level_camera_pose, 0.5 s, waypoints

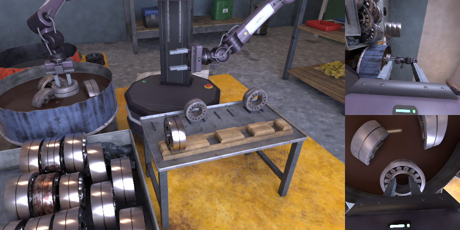R -483 478 1031, 1 100 0, 96 0 28, 35. L -5 348 989, -96 0 -28, 0 -100 0, 56. Base. Camera 872, -1 52 85, 100 1 0
R379620508501600500596500528035 L499587497404500472500400500056 B500500500

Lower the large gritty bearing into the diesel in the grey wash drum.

R379648507500600499596500528060 L498587497404500471500400499056
